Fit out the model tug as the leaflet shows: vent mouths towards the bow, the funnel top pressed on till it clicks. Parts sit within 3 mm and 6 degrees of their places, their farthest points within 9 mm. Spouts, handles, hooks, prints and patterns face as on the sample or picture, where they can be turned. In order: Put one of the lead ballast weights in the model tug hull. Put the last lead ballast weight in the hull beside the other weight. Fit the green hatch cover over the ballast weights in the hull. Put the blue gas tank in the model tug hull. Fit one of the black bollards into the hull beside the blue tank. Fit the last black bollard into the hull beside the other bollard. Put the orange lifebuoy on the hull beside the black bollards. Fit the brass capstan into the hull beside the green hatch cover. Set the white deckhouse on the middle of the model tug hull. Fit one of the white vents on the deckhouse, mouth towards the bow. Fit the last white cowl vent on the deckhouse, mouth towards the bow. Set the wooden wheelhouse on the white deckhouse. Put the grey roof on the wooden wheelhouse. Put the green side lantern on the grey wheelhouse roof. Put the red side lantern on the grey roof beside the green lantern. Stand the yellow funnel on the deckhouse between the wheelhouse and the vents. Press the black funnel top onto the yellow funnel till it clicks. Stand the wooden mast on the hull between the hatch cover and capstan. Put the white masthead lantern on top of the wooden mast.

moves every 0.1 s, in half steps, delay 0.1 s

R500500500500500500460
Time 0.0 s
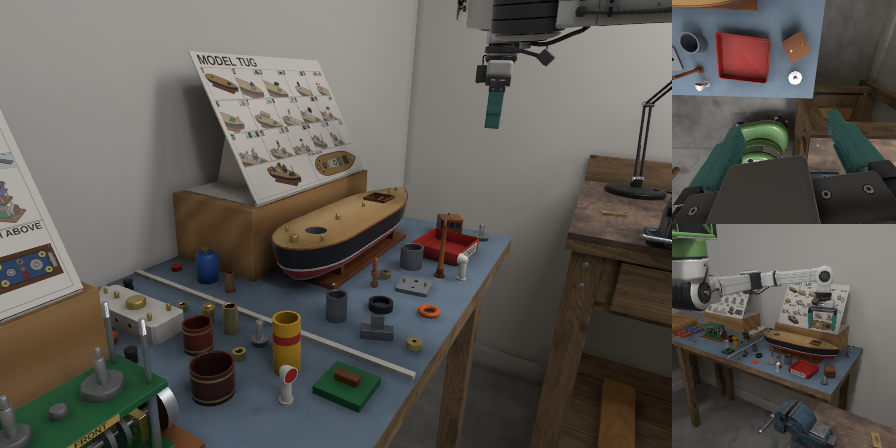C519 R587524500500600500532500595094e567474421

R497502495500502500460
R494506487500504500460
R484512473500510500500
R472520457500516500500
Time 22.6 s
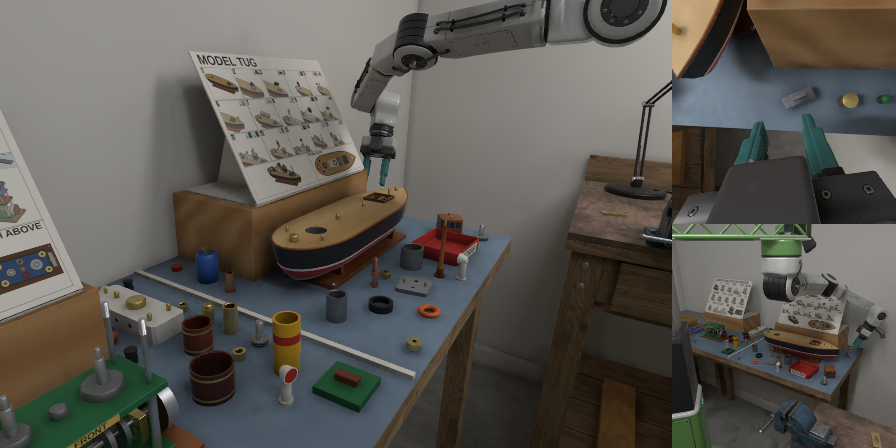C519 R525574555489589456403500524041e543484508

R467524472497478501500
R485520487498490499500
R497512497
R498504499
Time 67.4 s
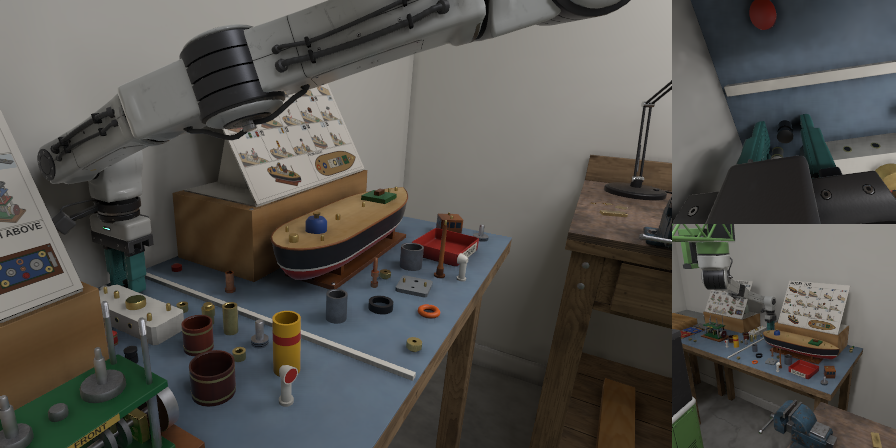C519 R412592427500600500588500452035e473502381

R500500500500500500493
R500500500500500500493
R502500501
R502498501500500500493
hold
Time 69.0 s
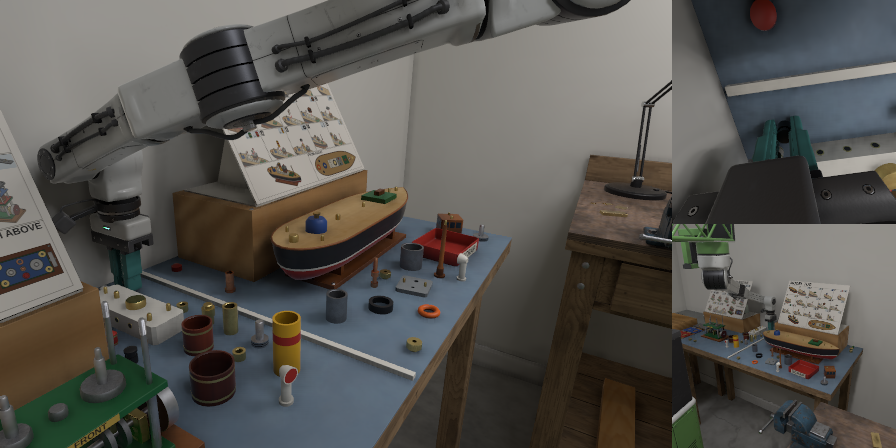C519 R412591427499600500588500452016e472500379

R547456492500482500500
R576452487501472498500
R594452483501466498500
R605454482501462498500e504456417
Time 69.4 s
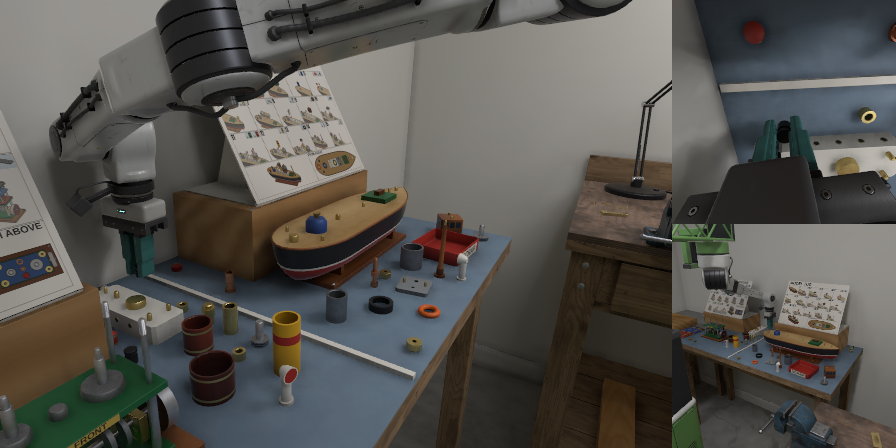C519 R424582425499600500594501467016e471492362

R606456485499460497500e505454434
R605460489499460497500
R604460492501460498500
R599460499501460498500
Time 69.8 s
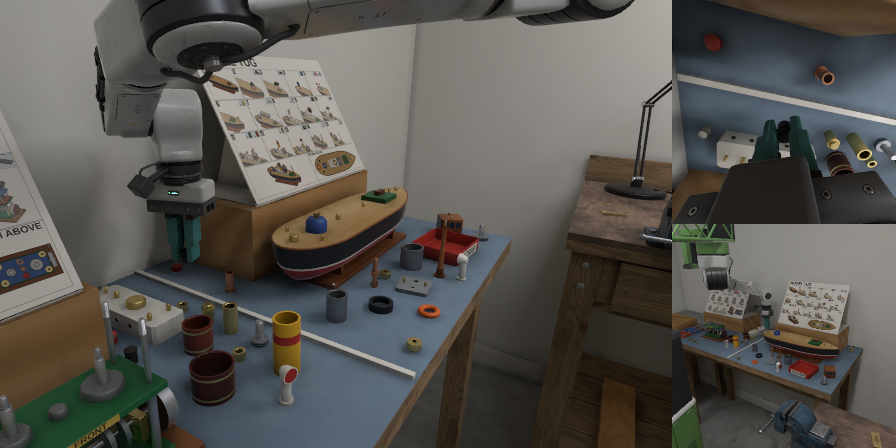C519 R445573422499600500600501494016e473484349

R594460508499460497500e503476484
R590462520498460499500e497478501
R587462531500460500500e494484513
R577466547500460500500e487490532
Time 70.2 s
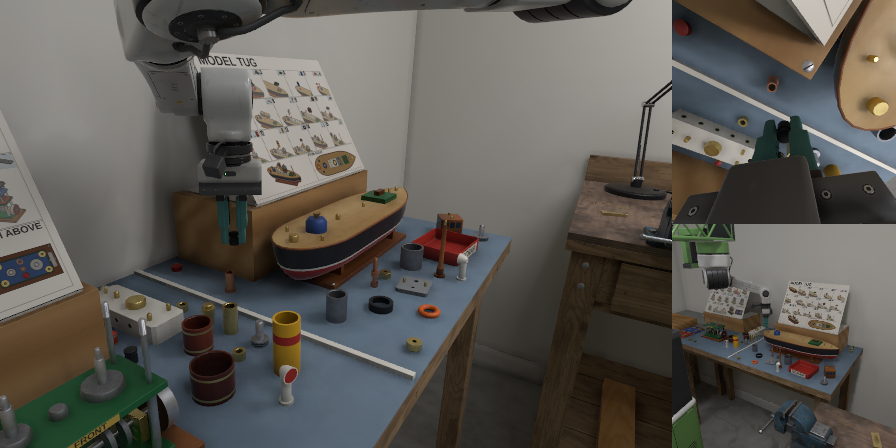C519 R465565425500600499597500523016e473479348

R566468562501462498500e483494551
R555482569501466498500e483504564
R542496563500472500500e486512561
R524510542500482500500e492516542
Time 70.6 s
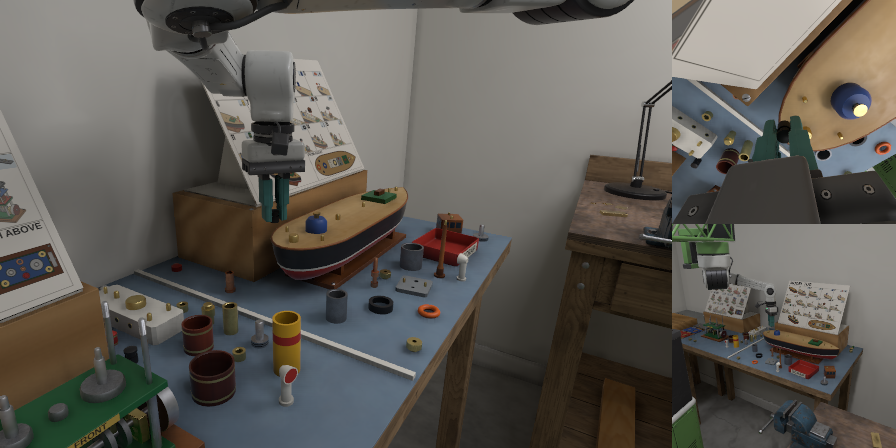C519 R478560437500600500588500547016e470480360

R510516520500492500500e497512522
R503512505e499506508
Re501506498
R502500501
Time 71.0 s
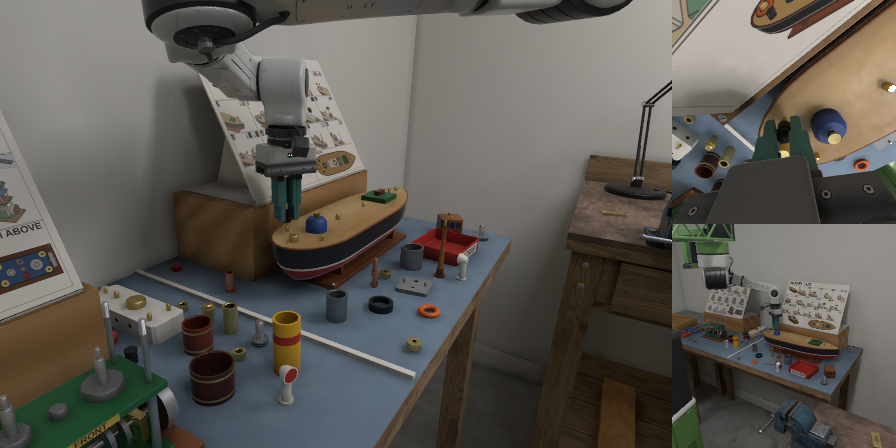C519 R480562441500600499585500553016e469482363

hold
hold
R500506500
R498512499502498501500
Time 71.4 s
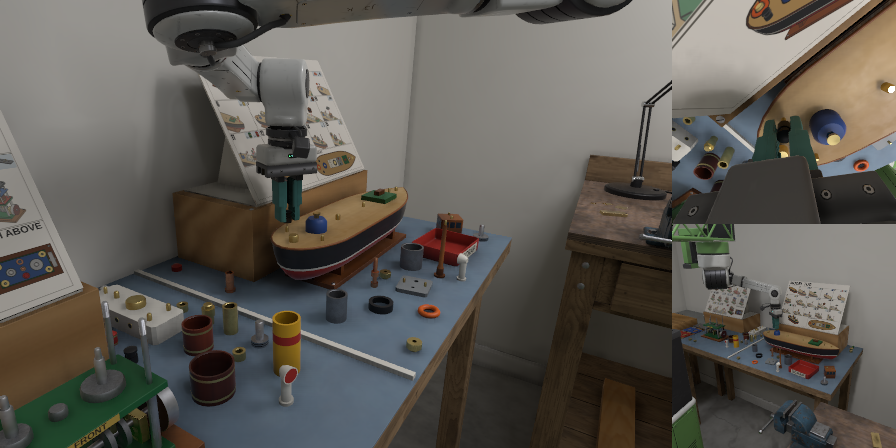C519 R481563441500600499585500552016e469482363

R500514500
R501512498
R500508500
hold
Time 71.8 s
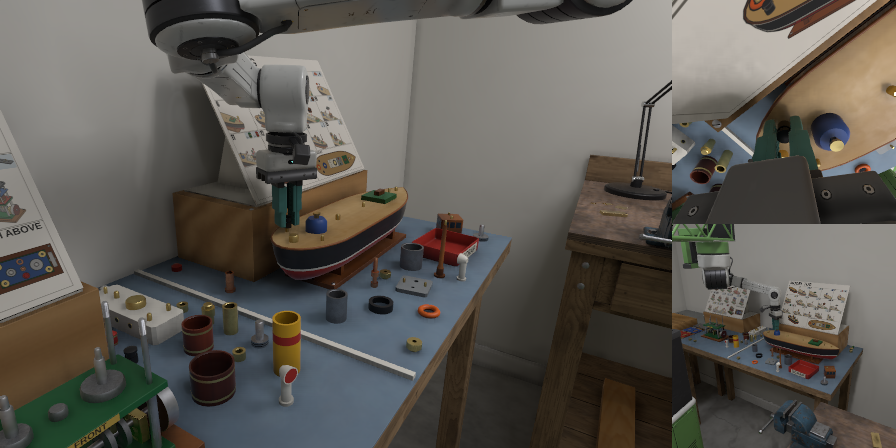C519 R480565441500600500585500553016e470484362

hold
R500504500
R500508500
R500512500
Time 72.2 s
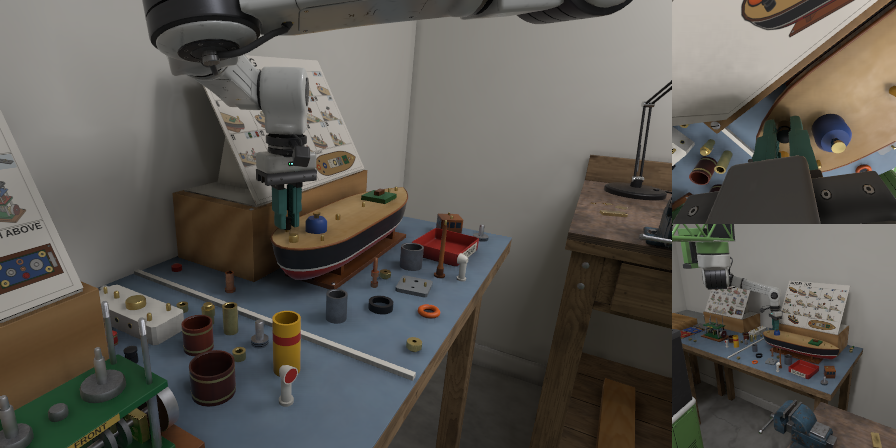C519 R480566441500600500585500553016e470484362

R500512500
hold
R499506502500502500513
hold
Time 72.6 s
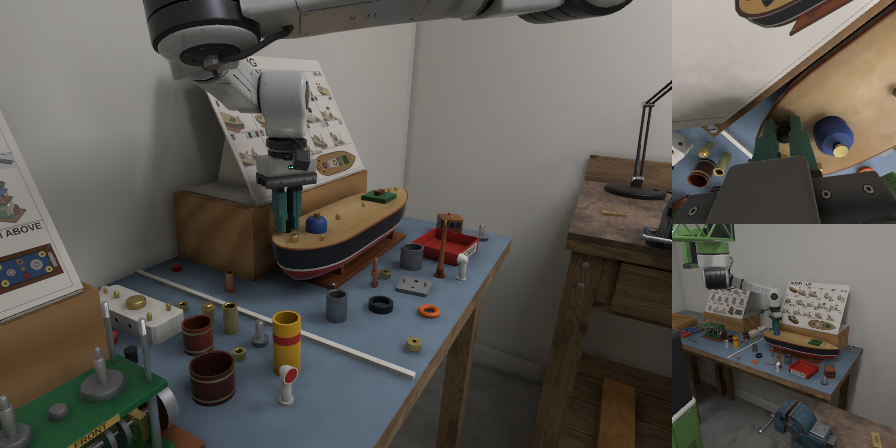C519 R480567441500600500585500553016e470485362

R500506500500500500500
hold
hold
hold
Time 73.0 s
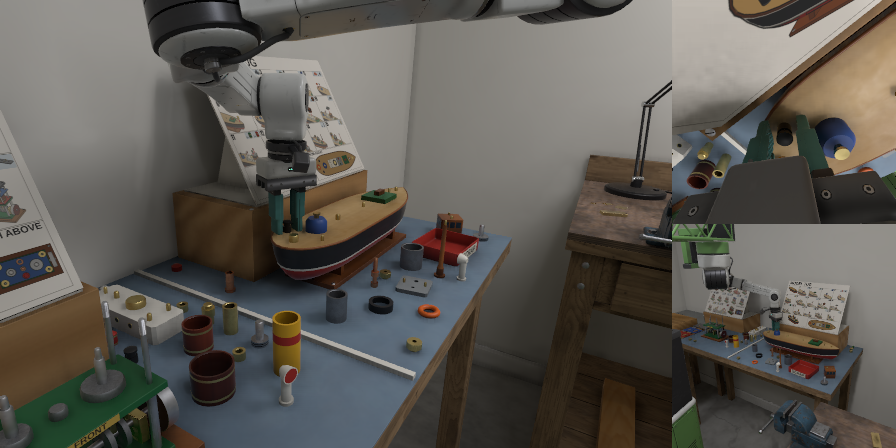C519 R480568441500600500585500553029e470486363

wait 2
R500488500
R501476498
R500460487500498500500e499472485
R499452477502494501500
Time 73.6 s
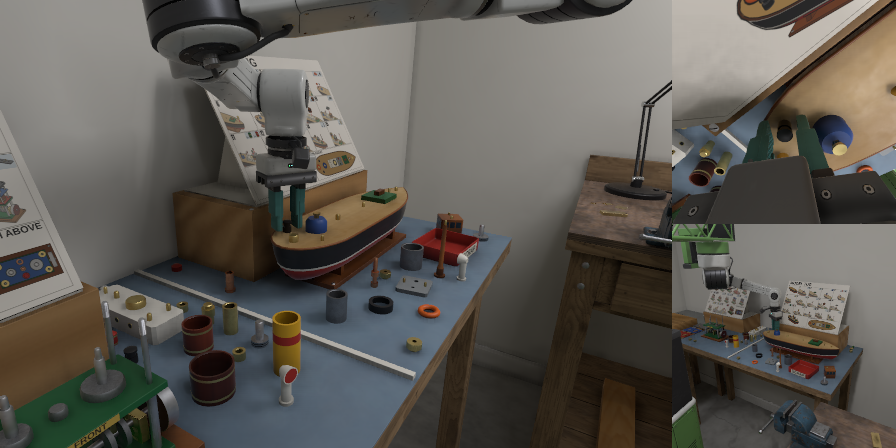C519 R480565441500600500585500553029e470483361

R500466481e505492472
Re508526484
R500500500e509542492
R498494480499496502508e512532470
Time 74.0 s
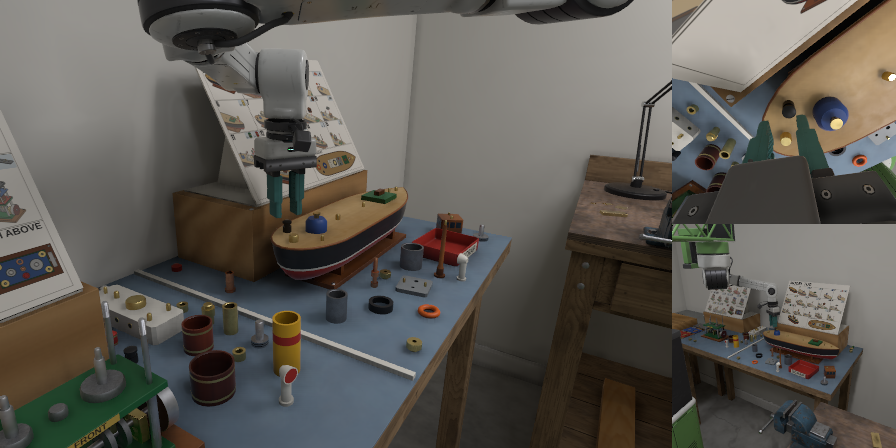C519 R480559438500600501584500555029e471485357

R497484438503488503500e524510428
R498478405505480504500e537490390
R496478391507478504500e549478377
R496482391506478506500
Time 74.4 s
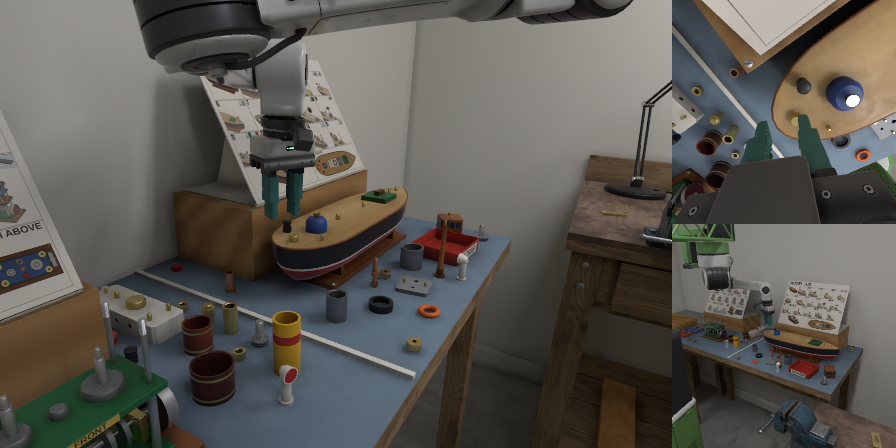C519 R480556424497600503578500563037e478485337

R495482389504476506500
R497484389505476504500e591514385
R495484389505478504500e604520389
R495484389504478506500e607500401
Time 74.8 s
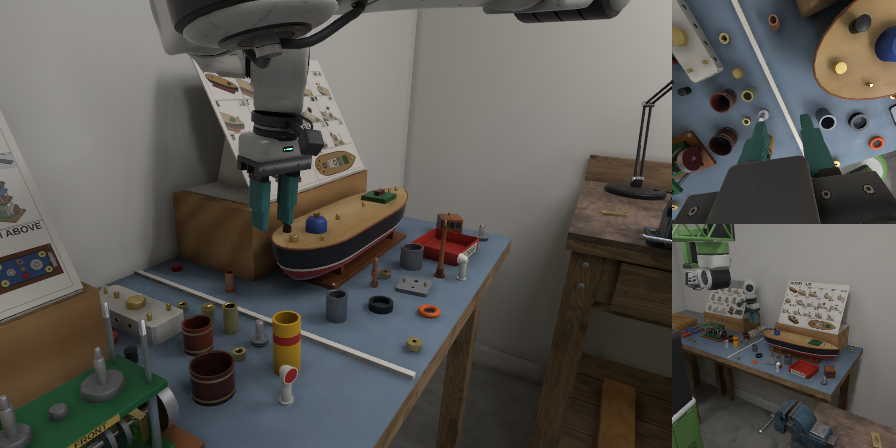C519 R479552401493599507566499575037e497485312

R495486389504478508500
R496492398503478505500
R498500411503480505500
R497508434501486503500
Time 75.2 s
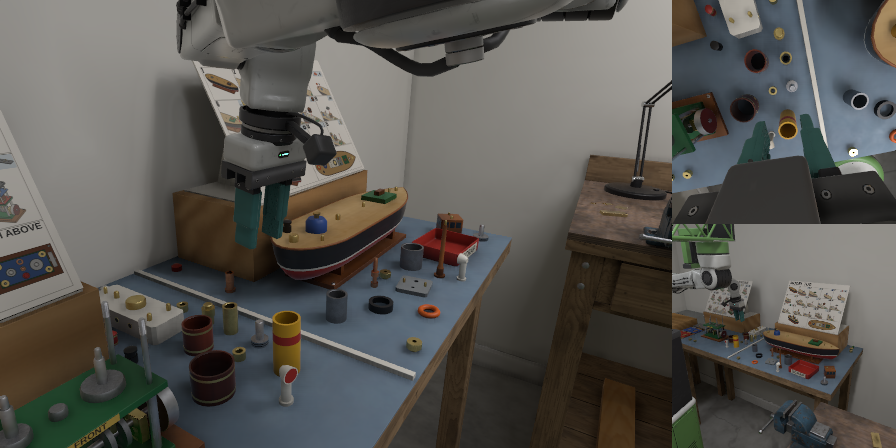C519 R478550378487599508553500585037e519483296

R498516461501492503500
R499516485
R500508494
hold
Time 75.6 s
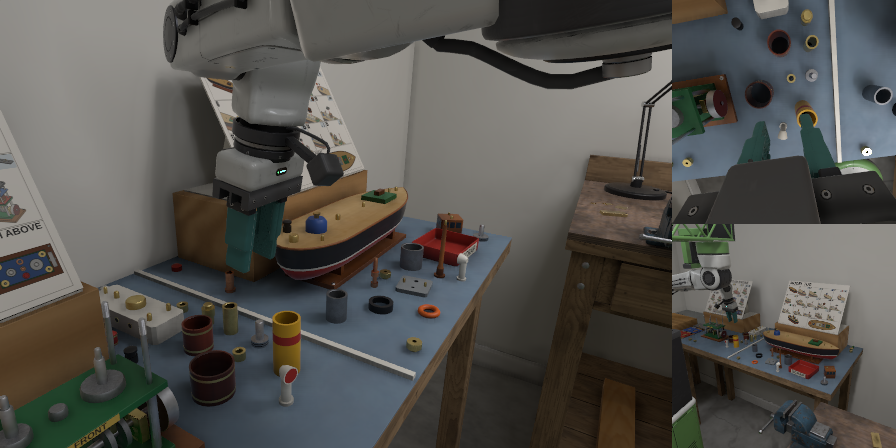C519 R477553371485598509549500587037e525485293

hold
hold
B500499497
B500498489
B500495476
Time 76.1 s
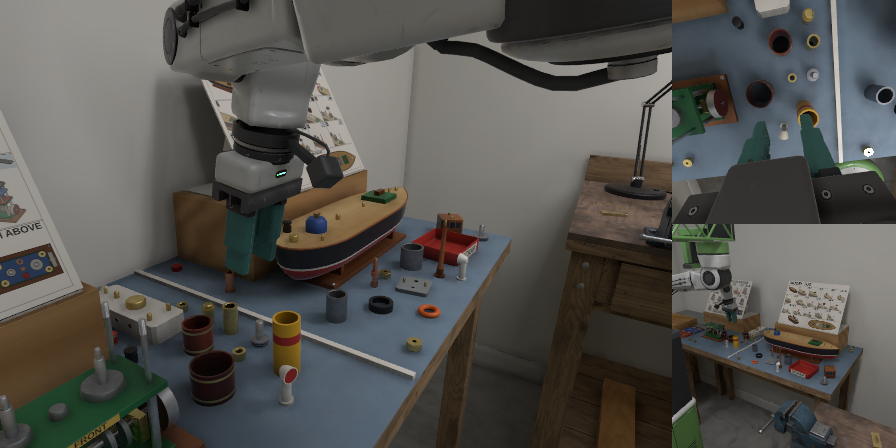C519 R478553372485598509549500587037e524484296

B500491463
B499488451
B499487442
B499486434
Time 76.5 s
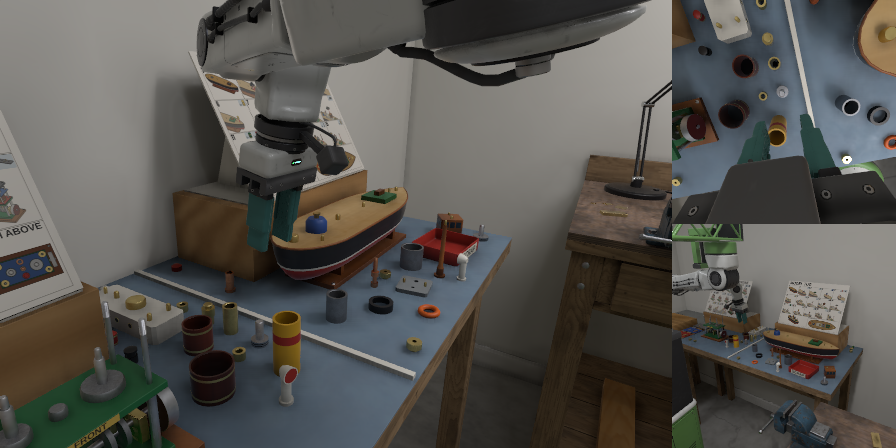C519 R483553396486598511560500580037e519484317

B499484429
B499483427
B499483427
B499484430
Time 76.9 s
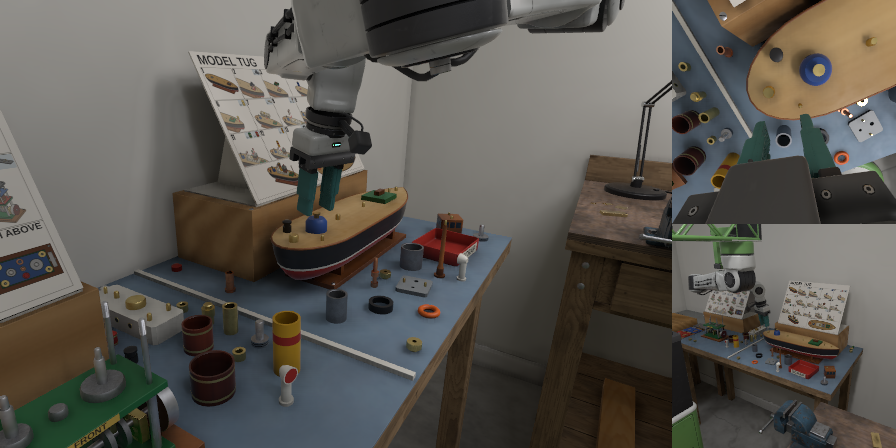C519 R499553436489598513576500565037e517484351

B499486436
B500488444
B500490454
B500492466
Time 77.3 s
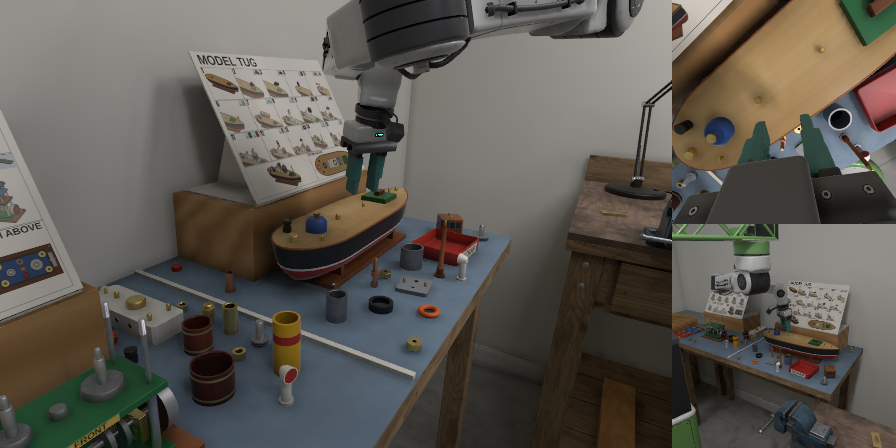C519 R519553466491598515587500550037e520484377

B500495479
R500500500
hold
hold
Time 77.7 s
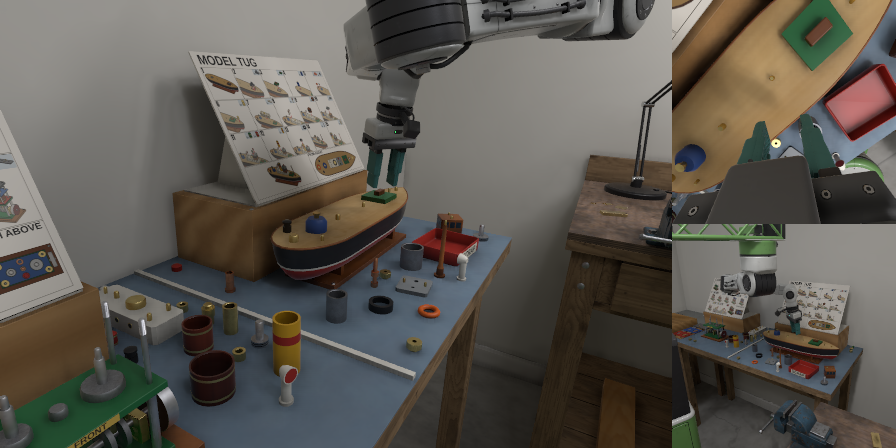C519 R525553474492598515589500545037e522484383

hold
R494500494500498500500
R485500482502496501500
R469498467504490501500
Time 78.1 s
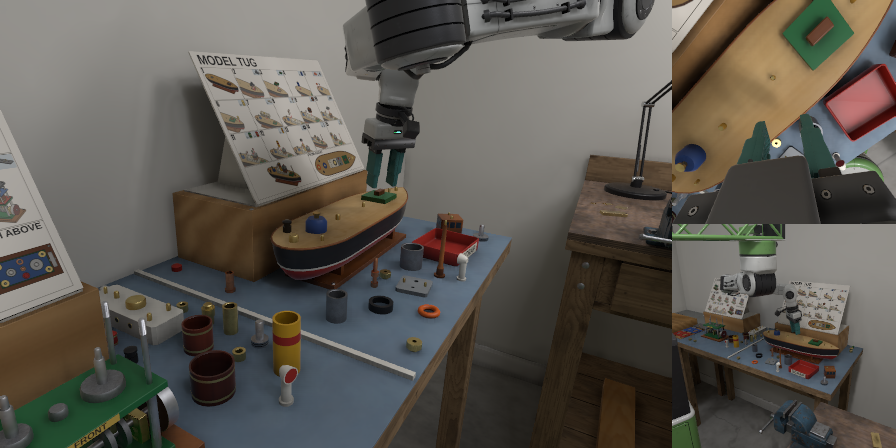C519 R525553473492598515589500546037e523484381

R455498451503486503500
R441498436505482504500
R430500426505480504500e558490433
R423500420505478504500e558488439
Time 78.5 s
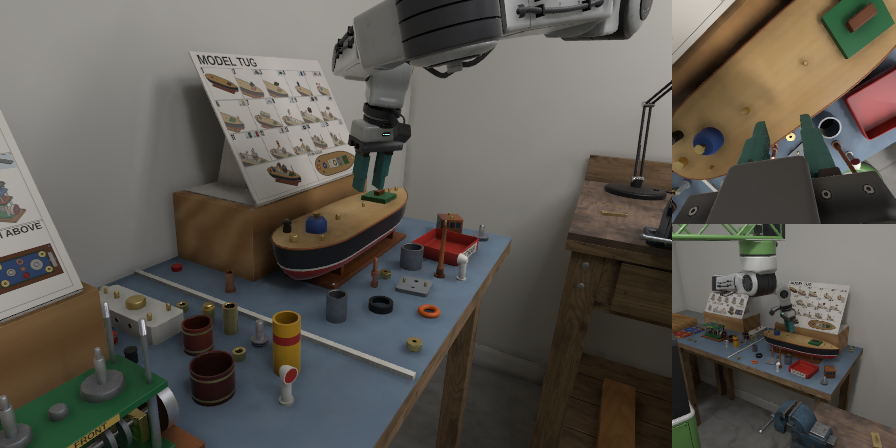C519 R514553462488598518583500556037e533483368

R424500418505478504500
R424500418506478506500
R424502418506476506500
R424506418504476506500e541506472
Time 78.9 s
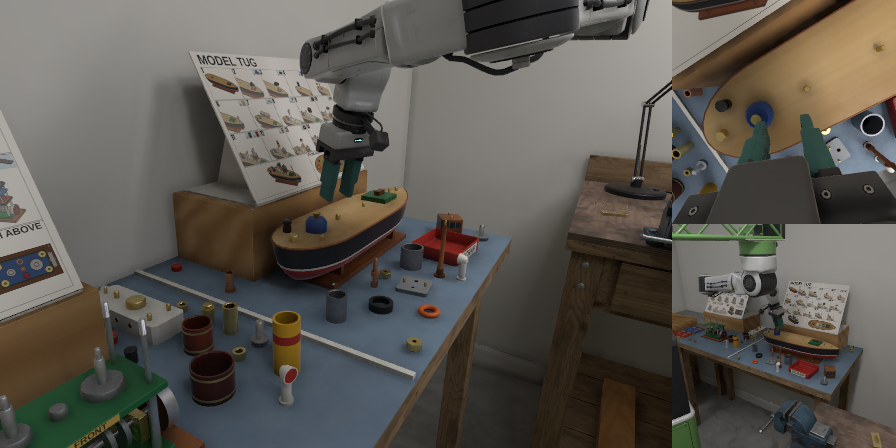C519 R498553444482596519573500568037e545483359

R424510418504476506500e535508478
R424514418504478506500e528512484
R423518420504478508500e523516489
R423522420504476508500e517518493
